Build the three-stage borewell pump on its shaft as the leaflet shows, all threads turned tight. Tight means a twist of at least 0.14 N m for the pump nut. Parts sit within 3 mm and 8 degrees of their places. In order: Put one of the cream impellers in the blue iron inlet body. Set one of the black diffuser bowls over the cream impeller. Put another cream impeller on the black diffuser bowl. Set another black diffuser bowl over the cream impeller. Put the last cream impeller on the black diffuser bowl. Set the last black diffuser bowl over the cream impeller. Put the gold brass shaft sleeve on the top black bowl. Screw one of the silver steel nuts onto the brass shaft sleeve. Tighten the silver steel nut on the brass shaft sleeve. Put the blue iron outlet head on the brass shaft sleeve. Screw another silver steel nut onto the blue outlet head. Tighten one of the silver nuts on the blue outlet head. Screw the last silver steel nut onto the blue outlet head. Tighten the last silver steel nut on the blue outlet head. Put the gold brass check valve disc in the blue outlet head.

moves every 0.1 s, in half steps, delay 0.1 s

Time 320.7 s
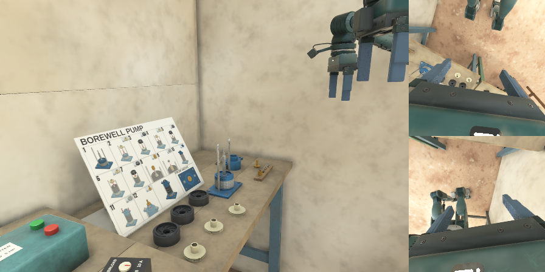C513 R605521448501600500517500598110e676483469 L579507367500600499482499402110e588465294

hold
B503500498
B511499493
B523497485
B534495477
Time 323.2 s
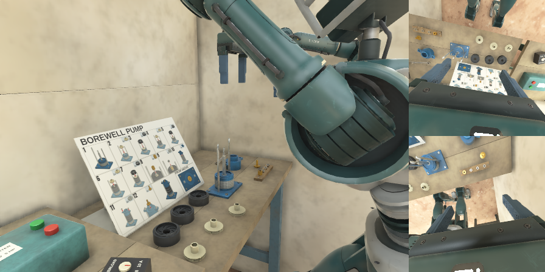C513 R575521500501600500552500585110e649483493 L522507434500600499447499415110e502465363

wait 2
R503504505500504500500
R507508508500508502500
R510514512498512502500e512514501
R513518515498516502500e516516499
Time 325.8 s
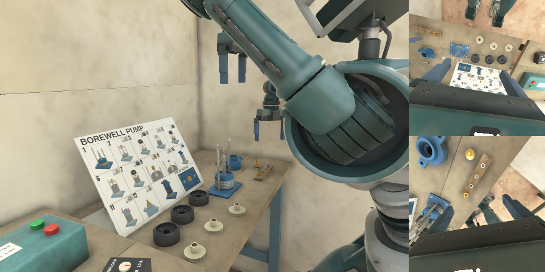C513 R567569503498600494597503524110e641521508 L521507434500600499447499415110e502465363

R483514492509504498500e478500510
R487512493507502497500e482498508
R489508496504502499500e484496507
R493506496502502498500e489498506
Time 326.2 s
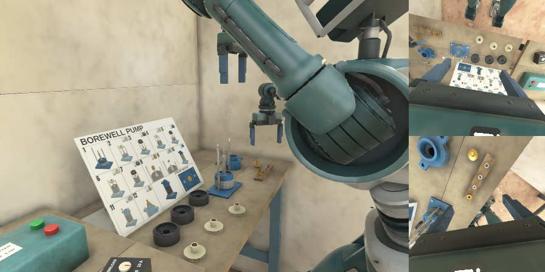C513 R563572502500600499598500522110e637521510 L521507434500600499447499415110e502464363

R496502499e493500503
R498500500502500500500e498500502
Re500500502
hold
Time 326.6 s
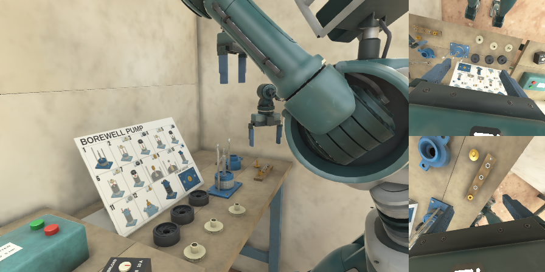C513 R563572502500600500598500522110e636521510 L521507434500600499447499415110e502465363

hold
R500524500500500500460 L491524484500498500460
R500548500500500500460 L481548465500494500460
R500562500500500500460 L472570451500492500460
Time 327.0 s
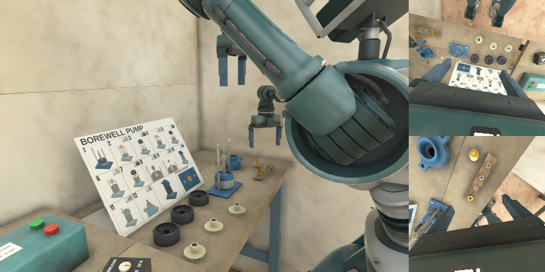C513 R563577502500600500598500522099e636522510 L520512431500600499449499414101e499466360

R498556500500500500460 L469580444500490500460
R500536500500500500460 L467586442500490500460
R500512500500500500460 L466586440500490500460e466528440
R500500500500500500460 L468586440500490500462e472528441
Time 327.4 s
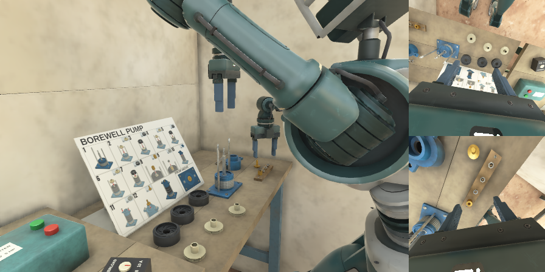C513 R563585502500600500598500521063e636523510 L513529419500600499455499411065e491472347

R500498500500500500468 L467586442500490500500e473532443
L467586444500490500500e473538445
L467586442500490500500e477540446
L467588442500490500500e480540449
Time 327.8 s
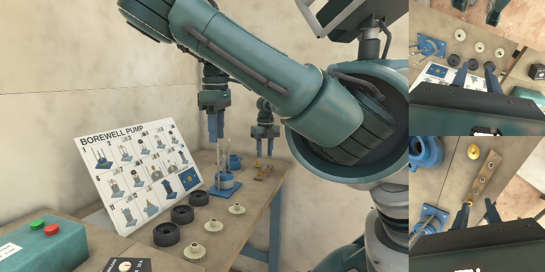C513 R563584502500600500598500521031e636523510 L506548407500600500462500408036e485480336

L467588442500490500500
L467588444500490502500
L469590444500490502500
L471590445500490500500
